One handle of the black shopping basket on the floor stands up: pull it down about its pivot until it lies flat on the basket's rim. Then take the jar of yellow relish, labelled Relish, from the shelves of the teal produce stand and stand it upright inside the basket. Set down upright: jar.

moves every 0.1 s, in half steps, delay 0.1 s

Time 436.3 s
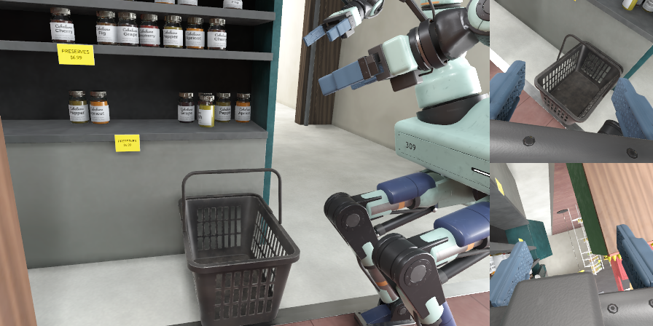C518 R551488510427552455546488412094e605412477 L541511402434544561566495575094e618422357

hold
R500506500e515504504 L500506500
R498518500e536514512 L498518500e498518496
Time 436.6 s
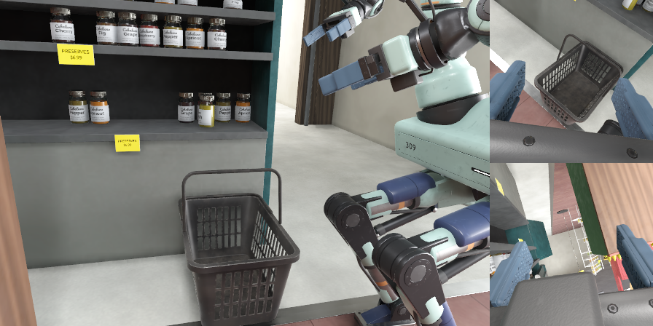C518 R551488510427552455546488412094e605412477 L541511402434544561566495575094e618422357

R498532498e548526519 L498532500e497532494
R500536500e548530519 L500536498e497534494
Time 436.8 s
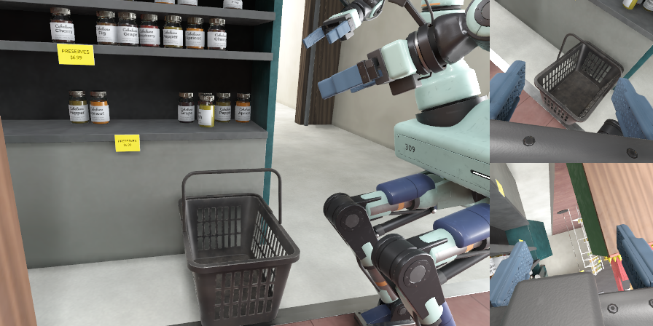C518 R550490509427552455546488412094e608413478 L540513402434544561566495575094e617423357

R502526500e544524519 L502526500e498524496
R502512502e536512514 L502512502
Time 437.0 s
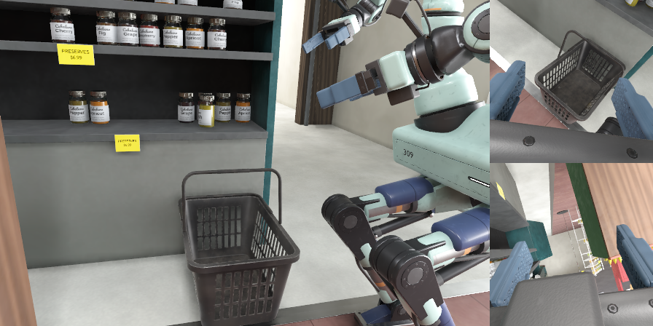C518 R550494509427552455546488412094e613416480 L540517402434544561566495575094e617427356

Re521502508
hold
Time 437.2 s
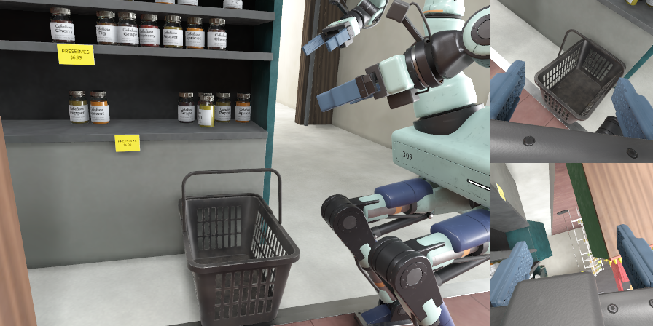C518 R551495510427552455546488412094e617418482 L541518402434544561566495575094e617428356

hold
hold
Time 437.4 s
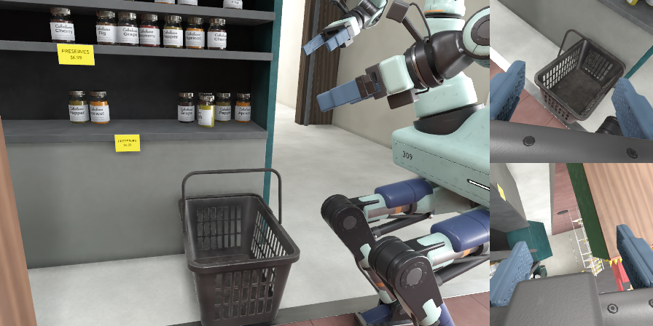C518 R551494510427552455546488412094e617418482 L541518402434544561566495575094e617428356

R472538515507504489485
R445574530516508478477
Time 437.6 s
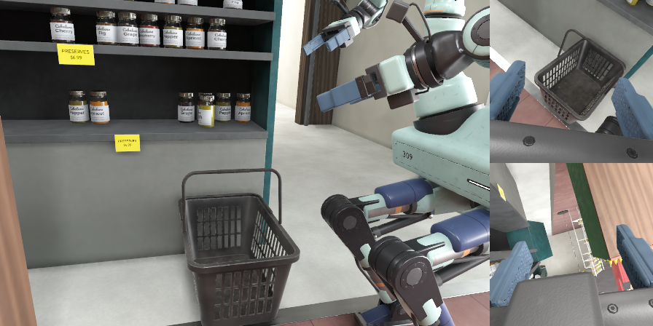C518 R550495510427552455546488412089e617418482 L541518402434544561566495575094e617428356

R426598537521510473500
R425600535521510473500
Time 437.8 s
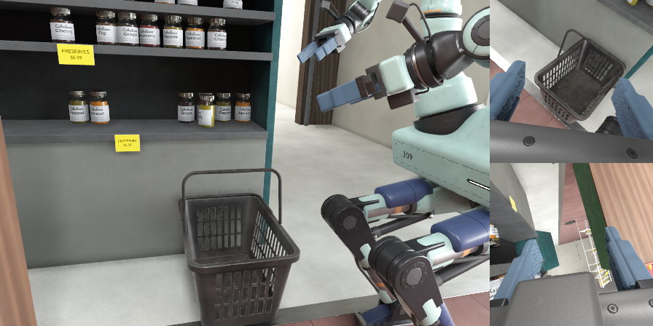C518 R544503513431561461542489410071e613418485 L541518402434544561566495575094e617428356

R425600529523510475500
R422600525525510475500
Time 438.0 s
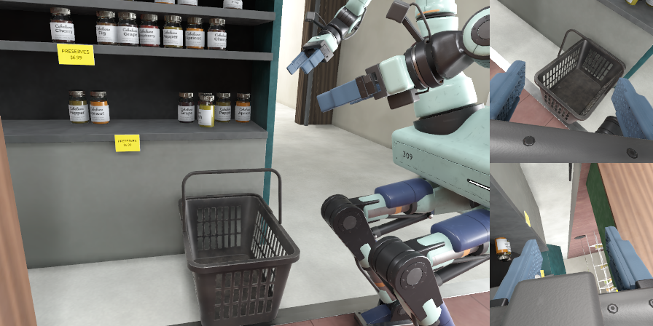C518 R537513516435569467538492408071e607420490 L541518402434544561566495575094e617428356

R421598515528510477500
R420598507528510479500
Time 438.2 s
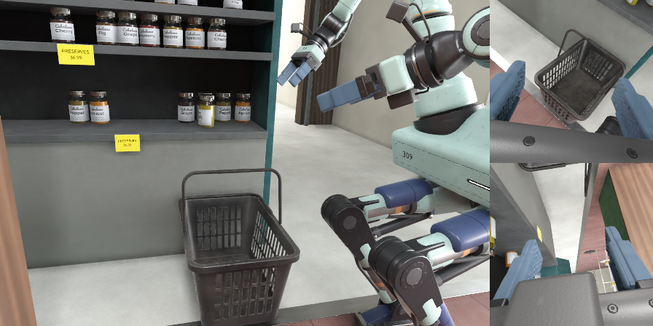C518 R530522519440576475535497406071e600422494 L541518402434544561566495575094e617428356

R421598497530510480500
R422594487530510482500
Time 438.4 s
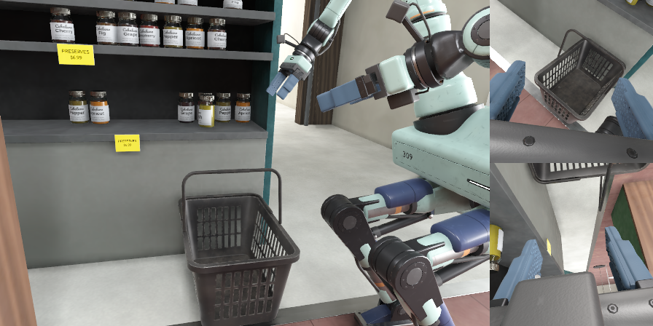C518 R522532519445582484532503405071e593425498 L541518402434544561566495575094e617428356

R425590474532510484500
R427588464532510484500
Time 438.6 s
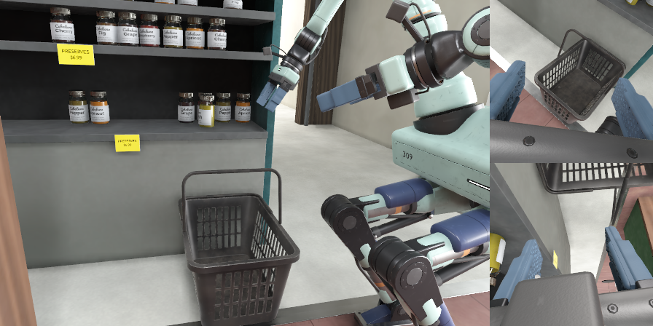C518 R515541518450586494530510405071e586429501 L541518402434544561566495575094e617428356

R432586449535508486500
R436578437535508488500e412566502
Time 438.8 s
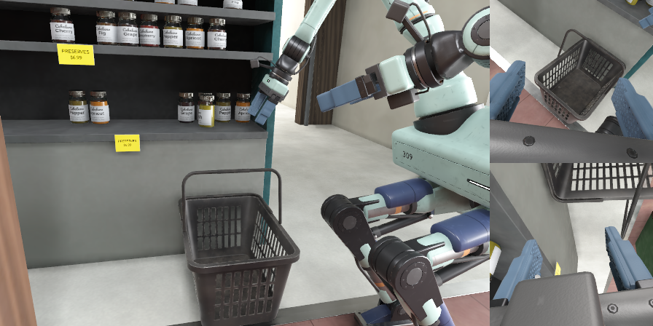C518 R508549514454589505528519406071e578433502 L541518402434544561566495575094e617428356

R447570424535510492500e414566486
R458564414534510494500
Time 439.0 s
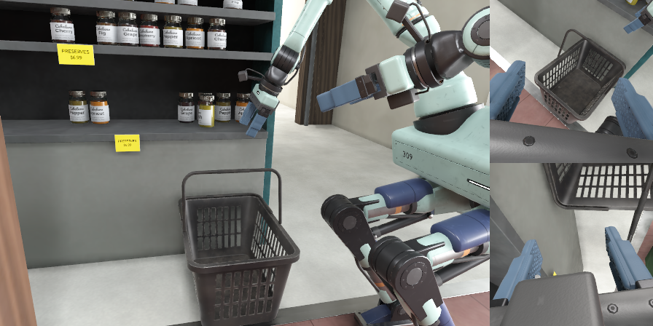C518 R502557508458589516526529408071e569439502 L541518402434544561566495575094e617428356

R473556400534508494500
R486546395536510496500
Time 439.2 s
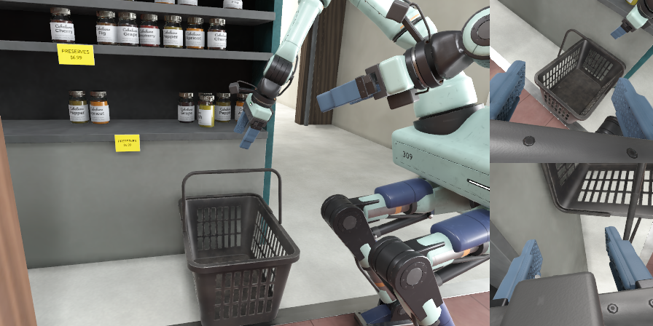C518 R499563499461588527524538411071e561446500 L541518402434544561566495575094e617428356

R502538391536510496500
R510528396534508496500
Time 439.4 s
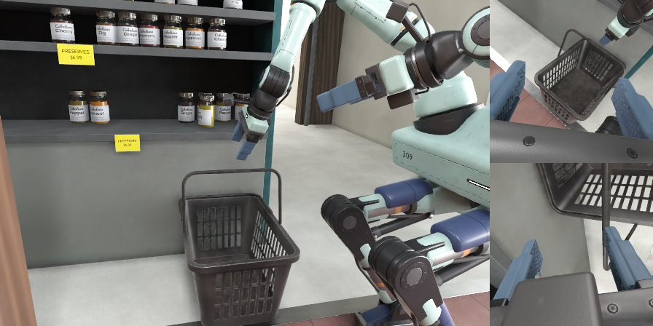C518 R498567489463585538522548415071e553453494 L541518402434544561566495575094e617428356

R512516430522504498500
hold
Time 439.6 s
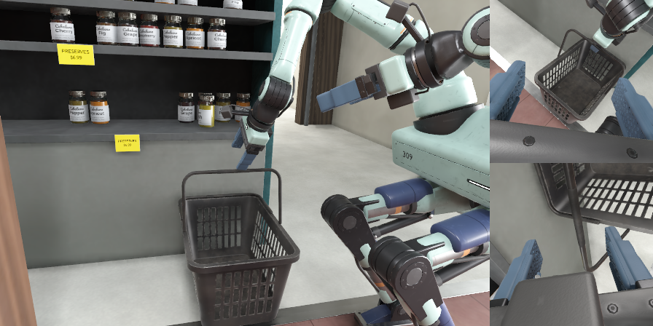C518 R499570479466581548521556420071e547459485 L541518402434544561566495575094e617428356

hold
hold
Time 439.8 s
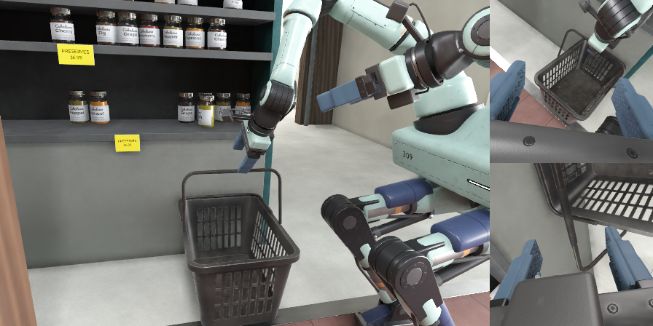C518 R499570478466580550520558421071e545461482 L541518402434544561566495575094e617428356

hold
R500500500
R496506502500500500485
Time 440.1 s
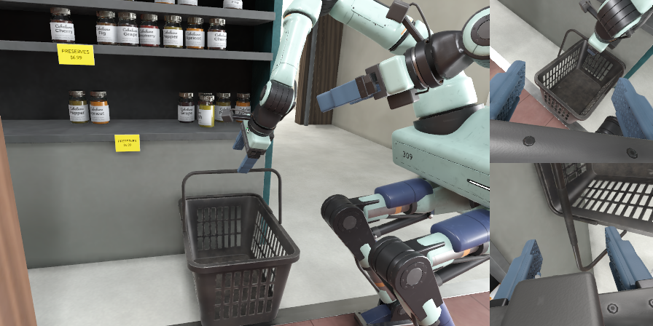C518 R499570478466580550520558421071e545461482 L541518402434544561566495575094e617428356

R484532522
R473562541500500500480
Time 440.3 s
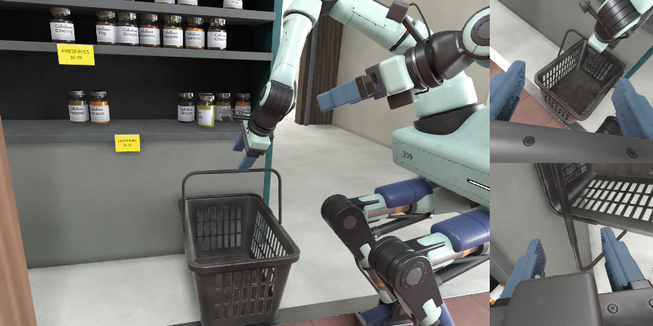C518 R499571478466580550520558421056e545462482 L541518402434544561566495575094e617428356

R469572548
R472560539
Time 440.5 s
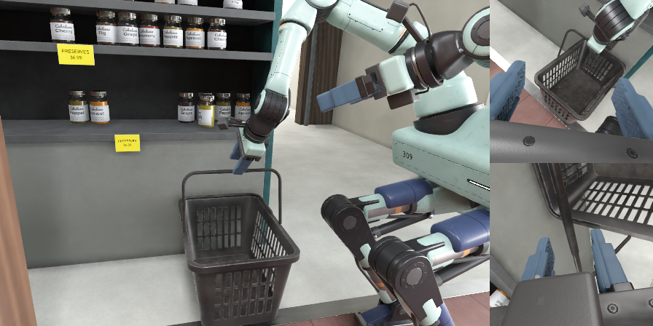C518 R496578483466580550520558421042e543466483 L541518402434544561566495575094e617428356

R485534524
R493514511500500500500
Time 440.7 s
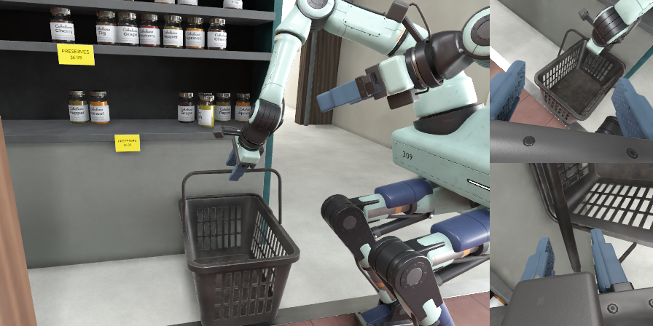C518 R493583486466580550520558421042e541471483 L541518402434544561566495575094e617428356

R498502502
R500500500500500500460
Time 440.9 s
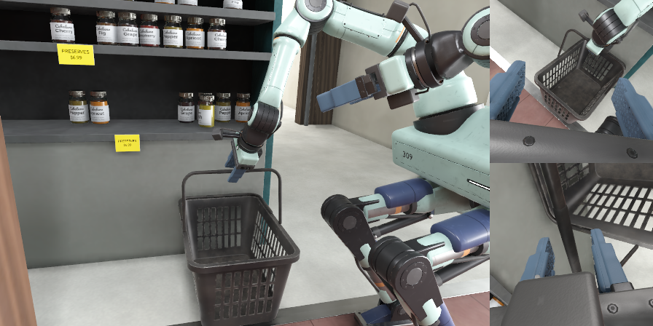C518 R493584487466580550520558421042e541472484 L541518402434544561566495575094e617428356

R502500500500500500460
R502500500500500500469
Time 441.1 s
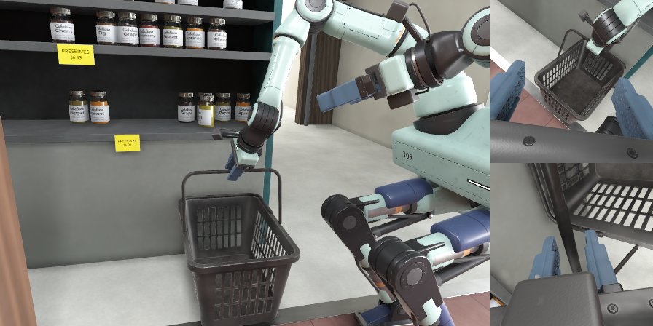C518 R493584487466580550520558421015e541473484 L541518402434544561566495575094e617428356

hold
R502500496
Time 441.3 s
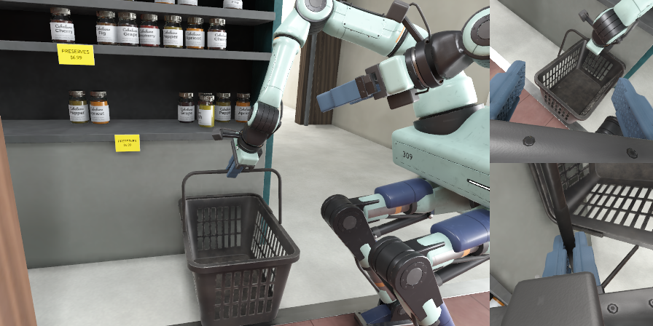C518 R493584487466580550520558421010e541472484 L541518402434544561566495575094e617428356

R505498477
R513496452
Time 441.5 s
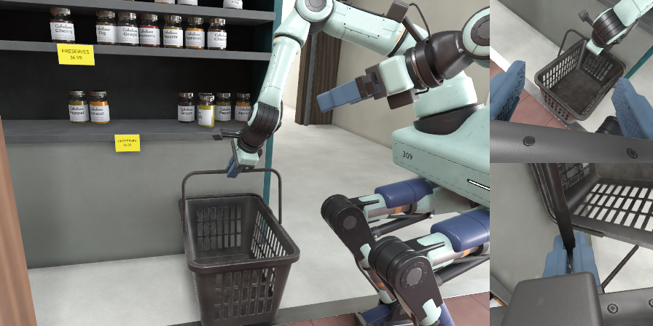C518 R493584486466579550520558421010e541473484 L541518402434544561566495575094e617428356

R521498419
R527506398
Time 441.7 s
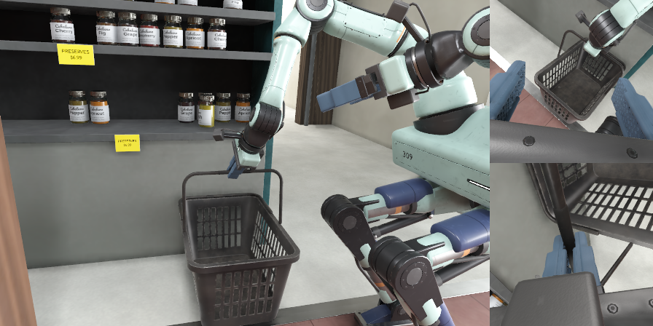C518 R494583481466579551520559422010e541472482 L541518402434544561566495575094e617428356

R529522388
R529536388
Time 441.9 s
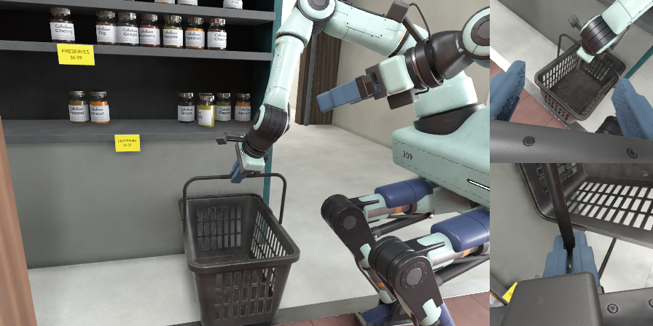C518 R497583471466579550520559421009e540473477 L541518402434544561566495575094e617428356

R528550392
R525564401
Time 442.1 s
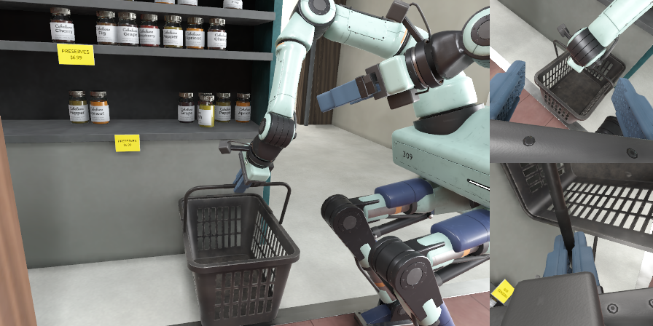C518 R500587461466579550520558421008e539477471 L541518402434544561566495575094e617428356

R522576411
R521586419498500500540
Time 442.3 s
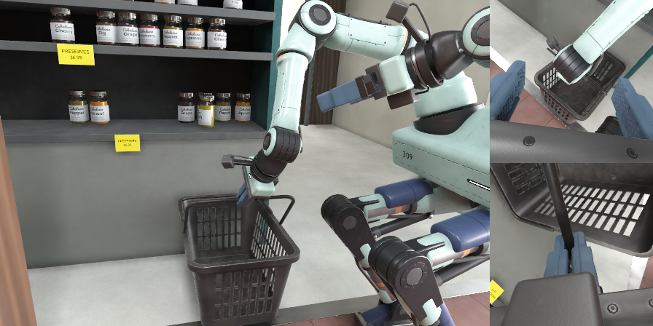C518 R502593452466579551520559422008e538483464 L541518402434544561566495575094e617428356

R518596431498500500540
R516600444498500498537
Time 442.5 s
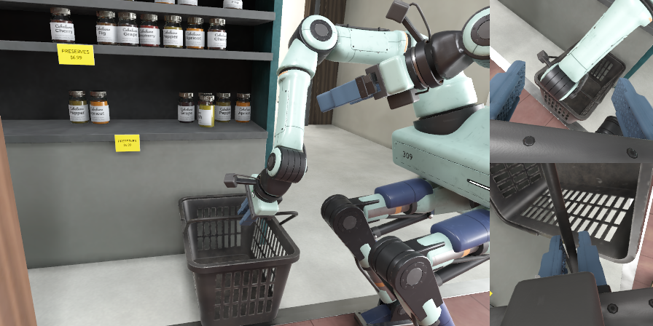C518 R504602444466579551520559422032e538492457 L541518402434544561566495575094e617428356

R511594456
R510584463
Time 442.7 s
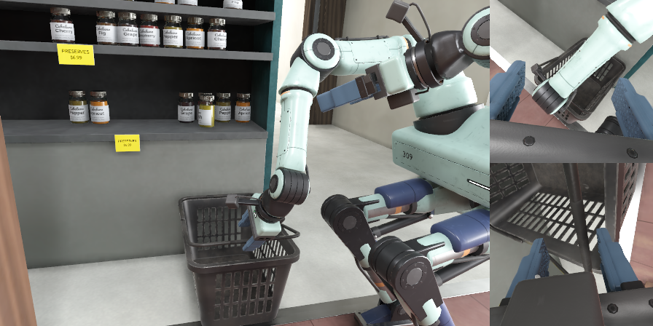C518 R505611439466579551520559422054e539501451 L541518402434544561566495575094e617428356

R508572467
R507562471
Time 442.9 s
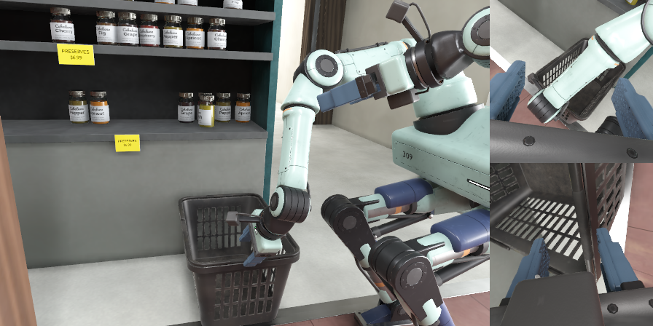C518 R506619436467579551520558421054e541510448 L541518402434544561566495575094e617428356

R504548481
R501536492
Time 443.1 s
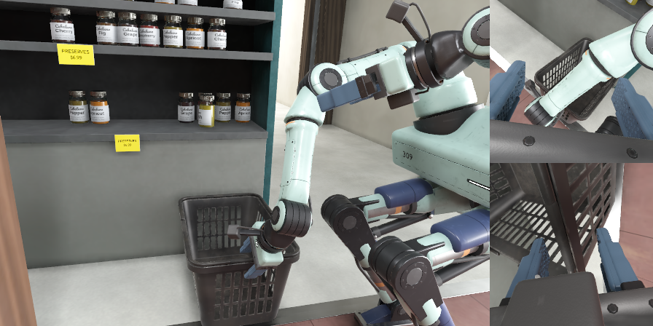C518 R507625433467580551520558421054e544517445 L541518402434544561566495575094e617428356

R500520498
hold
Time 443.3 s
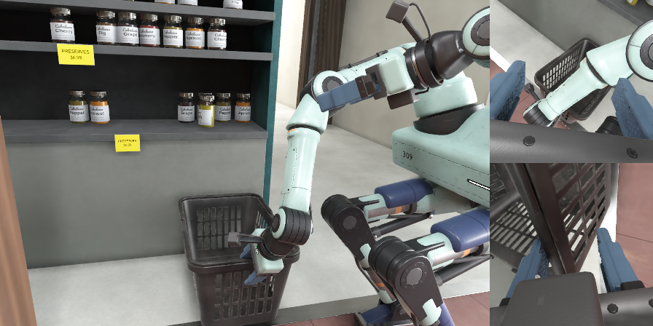C518 R507628433466579551520559421055e545520444 L541518402434544561566495575094e617428356

hold
hold
R499458506498498500508
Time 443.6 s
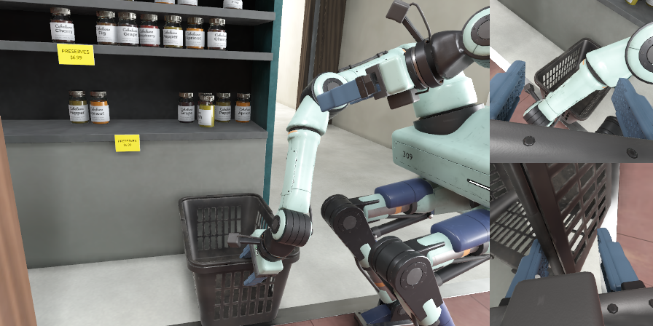C518 R507628433466579551520559422055e546521444 L541518402434544561566495575094e617428356

R494416515500498498524
R474394535503492492500
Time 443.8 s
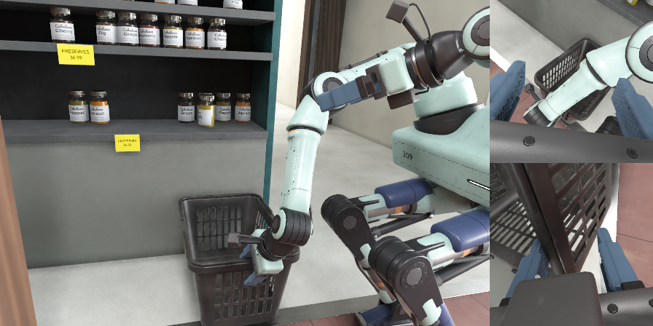C518 R507627433466579550520558421062e545519444 L541518402434544561566495575094e617428356

R460408553508484485509
R446428571514476478500
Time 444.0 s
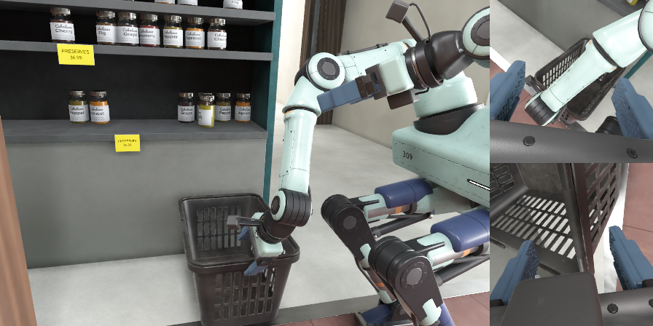C518 R505616435466580550523558422079e541509448 L541518402434544561566495575094e617428356

R440442575517472476500
R439450583517472474500
